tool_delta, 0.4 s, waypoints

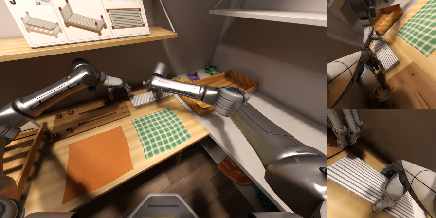R -77 464 597, 2 100 -3, -44 4 90, 95, tips 10 -3 134, 27 108 135, 8 109 135, -12 118 128. L -260 418 523, -8 98 15, -87 0 -49, 79, tips 11 -3 134, 25 -99 135, 7 -98 135, -11 -99 131. Base. Head 0 45. Camera 1277, 0 71 70, 100 0 0

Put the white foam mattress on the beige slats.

R500500500500500500479t493531499i499481502m500487500r500499500 L500500500500500500501t500500500i500500500m500500500r500500500 B500500500
